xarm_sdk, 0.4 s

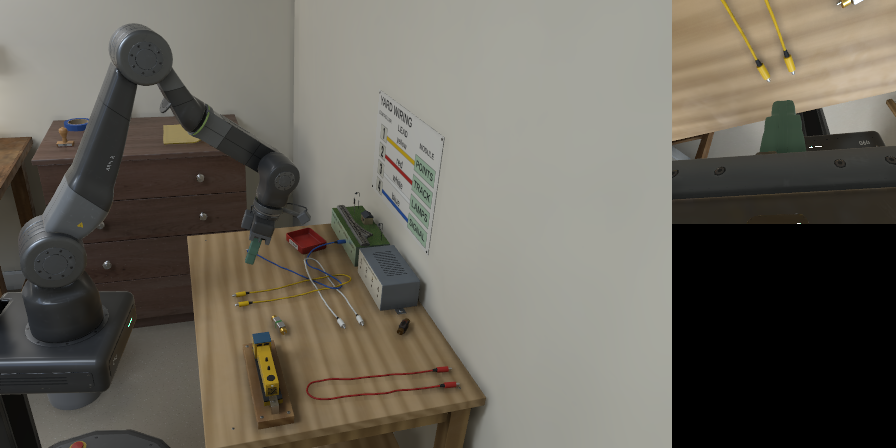R 448 130 128, -31 -3 -95, 2 -100 3, 0. Base. Camera 533 -1015 815, 9 88 -46, 100 -8 4
arm.set_servo_cartesian([447.8, 130.5, 127.6, 178.2, 17.8, 0.4])
arm.set_gripper_position(0)
base.move(0.0, 0.0, 0.0)

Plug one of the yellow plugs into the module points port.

arm.set_servo_cartesian([442.6, 117.6, 57.4, 179.7, 15.2, 7.3])
arm.set_gripper_position(201)
base.move(0.1, 0.1, 0.0)
